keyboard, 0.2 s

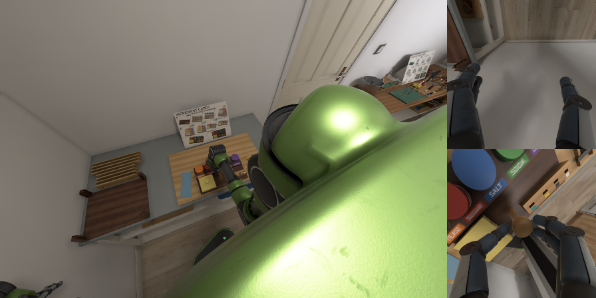R -22 896 438, 33 94 -9, 91 -34 -23, 38, tips 0 -28 145, 12 27 146, -12 27 146. L -639 787 -178, -14 99 2, 25 6 -97, 126, tips 0 75 145, 12 -74 147, -12 -74 147. Base. Head -45 55. Camera 1030, 0 82 57, 100 0 0

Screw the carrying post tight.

R> x6 thumb 0 5 0 index 0 -5 0 middle 0 -5 0
